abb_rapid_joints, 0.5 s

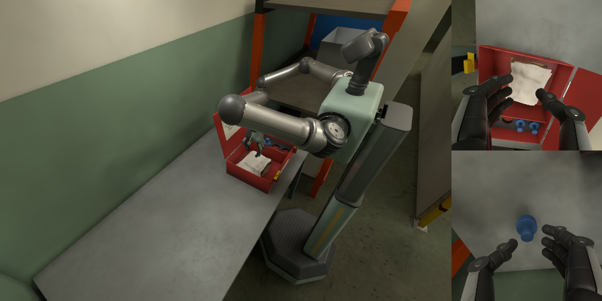R joints 90 37 -118 74 -54 0 40, 656 -303 84, 20 0 -98, 2 100 0, 40, tips 0 -25 145, 23 34 146, 0 33 146, -23 34 146. L joints 115 35 -115 132 -69 8 12, 395 146 235, 1 0 -100, 99 14 0, 39, tips 0 24 145, 23 -31 147, 0 -33 146, -23 -30 146. Torso joints 811. Base. Camera 33 907 1016, 42 -59 -69, -82 -57 -1
T_ROB_R: MoveAbsJ [90.1,37.1,-117.9,74.2,-53.9,-0.2,40.4], vmax, fine, tool0;
T_ROB_R: g_MoveTo 39.7;
T_ROB_R: Set_thumb [0.0,-24.7,144.6];
T_ROB_R: Set_index [23.0,33.9,146.3];
T_ROB_R: Set_middle [0.0,32.7,146.3];
T_ROB_R: Set_ring [-23.0,33.6,146.5];
T_ROB_L: MoveAbsJ [115.2,35.0,-115.4,131.7,-68.8,8.0,11.9], vmax, fine, tool0;
T_ROB_L: g_MoveTo 39.2;
T_ROB_L: Set_thumb [0.0,24.3,144.6];
T_ROB_L: Set_index [23.0,-31.5,147.2];
T_ROB_L: Set_middle [0.0,-32.6,146.2];
T_ROB_L: Set_ring [-23.0,-29.7,146.4];
Set_torso [811.4];
Set_base [0.0,0.0,0.0];

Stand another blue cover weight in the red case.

T_ROB_R: MoveAbsJ [88.8,36.1,-118.0,71.8,-52.8,0.3,39.4], vmax, fine, tool0;
T_ROB_R: Set_thumb [0.0,-25.2,145.2];
T_ROB_R: Set_index [23.0,34.2,146.3];
T_ROB_R: Set_middle [0.0,32.3,146.5];
T_ROB_R: Set_ring [-23.0,33.3,146.5];
T_ROB_L: Set_thumb [0.0,23.7,144.6];
T_ROB_L: Set_index [23.0,-30.9,146.9];
T_ROB_L: Set_middle [0.0,-32.5,146.3];
T_ROB_L: Set_ring [-23.0,-30.4,146.3];
Set_base [0.0,0.2,0.0];
